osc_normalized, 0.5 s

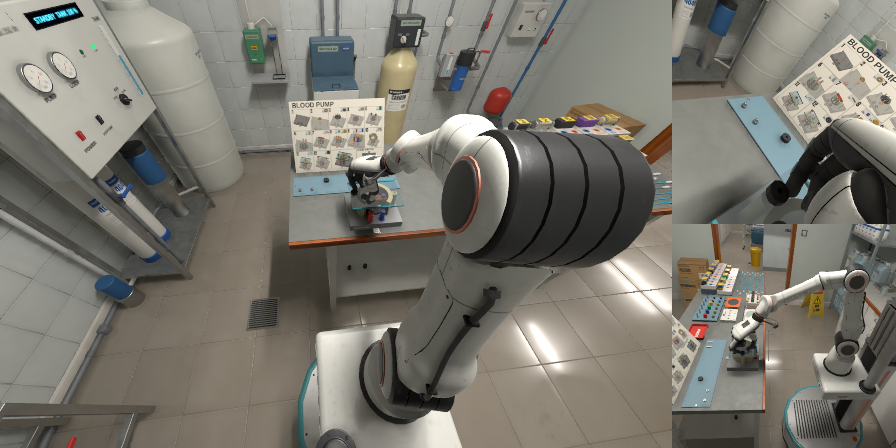R 610 -7 106, 6 3 -100, 89 46 6, 16, tips 25 41 154, 24 95 157, 9 62 105, -14 57 94, -30 55 84. Base. Camera 18 148 671, 63 -7 -77, -11 -99 0

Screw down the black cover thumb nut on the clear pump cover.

[0.050, 0.211, 0.001, 0.000, 0.000, 0.000, 0.80, 0.000, 0.000, 0.000, 0.000, 0.000, 0.000, 0.000, 0.000, 0.000, 0.000, 0.000, 0.000, 0.000, 0.000, 0.000, 0.000, -0.001, -0.001]
